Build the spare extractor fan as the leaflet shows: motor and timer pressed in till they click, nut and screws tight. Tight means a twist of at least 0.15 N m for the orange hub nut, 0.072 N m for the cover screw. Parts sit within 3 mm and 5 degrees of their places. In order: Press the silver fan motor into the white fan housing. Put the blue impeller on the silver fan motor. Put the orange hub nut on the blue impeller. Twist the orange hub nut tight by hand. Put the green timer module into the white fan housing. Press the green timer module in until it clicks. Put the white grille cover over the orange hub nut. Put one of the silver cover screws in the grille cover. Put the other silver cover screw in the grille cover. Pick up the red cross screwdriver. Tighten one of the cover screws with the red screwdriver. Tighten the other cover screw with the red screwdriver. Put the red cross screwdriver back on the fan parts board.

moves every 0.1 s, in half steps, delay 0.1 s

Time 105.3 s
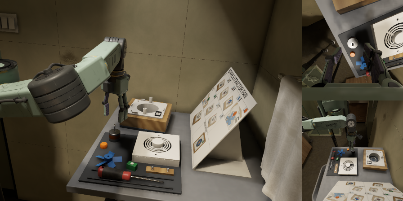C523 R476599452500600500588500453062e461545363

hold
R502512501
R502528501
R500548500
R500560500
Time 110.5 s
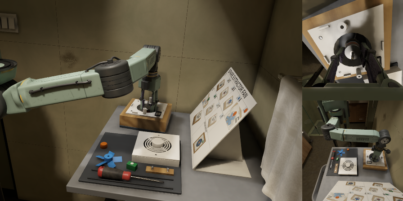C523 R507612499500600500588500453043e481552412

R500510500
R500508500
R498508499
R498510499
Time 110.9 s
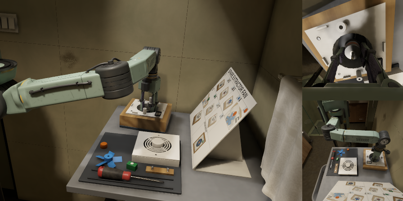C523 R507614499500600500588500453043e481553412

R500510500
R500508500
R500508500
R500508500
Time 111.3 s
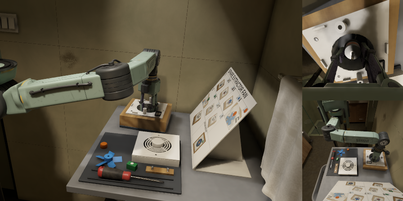C523 R506616499500600500588500453043e482554412

R500510500
R500512500
R500516500
R500522500
R500526500
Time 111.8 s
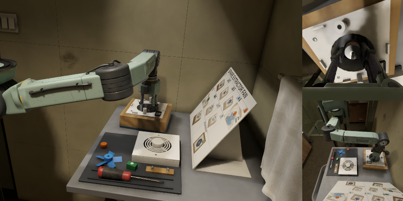C523 R506616499500600500588500453043e482554412

R500526500
hold
R499522502
R499518502
R499514502
R500508500
R499504502
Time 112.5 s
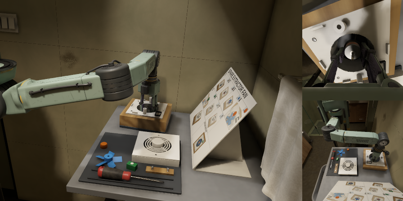C523 R507617499500600500588500453043e482554412

R499498502
R499494502
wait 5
R500498500500500500500
hold
hold
hold
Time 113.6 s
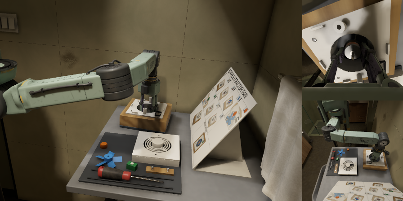C523 R507617499500600500588500453043e482554412

R500500500500500500510
R500500500500500500509
hold
hold
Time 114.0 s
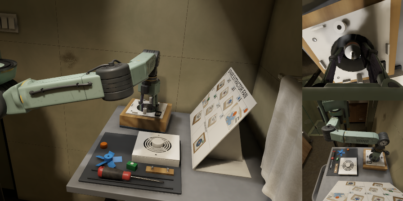C523 R507617499500600500588500453052e482554412

hold
hold
R500482500
R500462500
R500432500
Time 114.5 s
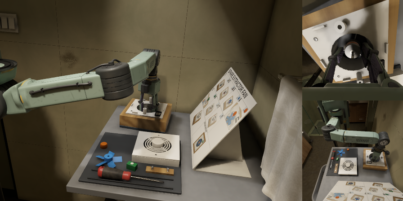C523 R507614499500600500588500453052e482553412

R498414499500500500492
R493410488500502500500
R484426468500508500500
R471454435500516500500
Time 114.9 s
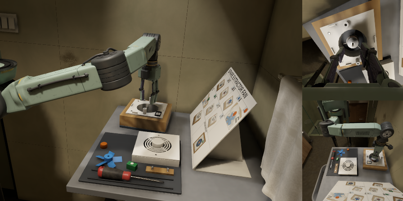C523 R506598498500600500588500452044e479546412

R458482407501522498500
R450502392502524499500e475498383
R447506385502526501500e474522378
R447506387500528500500e466522384
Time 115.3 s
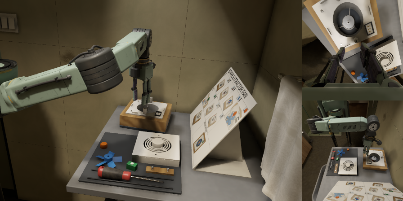C523 R495594476502600502578499438044e473542388

R447506385500528500500
R447506387500528500500
R447506387500526500500
R445506385502528501500
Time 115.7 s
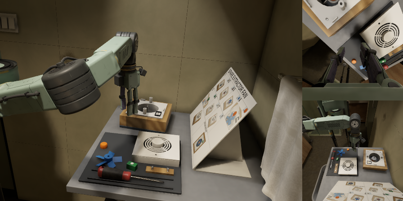C523 R484595453505600502564498423044e461544364

R447506387502528501500
R447506387502528501500
R446506389502526501500
R449506394500524500500e381512421
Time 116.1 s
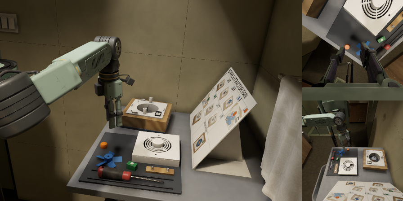C523 R473596430506600503549500413044e440547343

R453506401500524500500e382514433
R464504428500518500500e411514456
R478502452501512502500
R490502476
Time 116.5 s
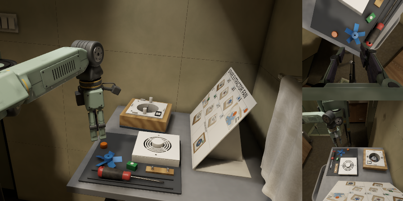C523 R466597415507600503538500407044e423549334

hold
hold
hold
hold
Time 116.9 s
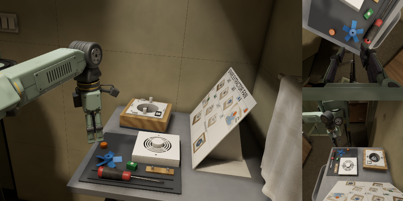C523 R465597413506600503536501407044e420551333

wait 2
R511514505
R523530508497500503500
R537552515496500507500
R546566519496500507500
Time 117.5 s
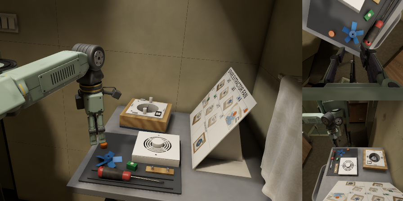C523 R469601414504600502536500407044e426551335

R539570517498500506500
R526566511499500504500
R513552506
R504542501
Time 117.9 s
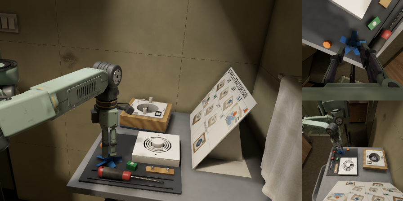C523 R475613417500600500536500407044e433554337

R500522500
R498508499
hold
R500500500500500500471
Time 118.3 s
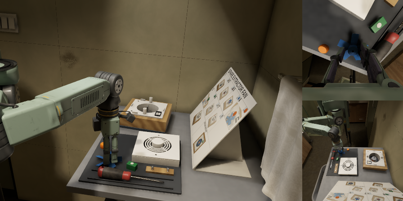C523 R476619418500600500536500407044e435557337

hold
hold
hold
hold
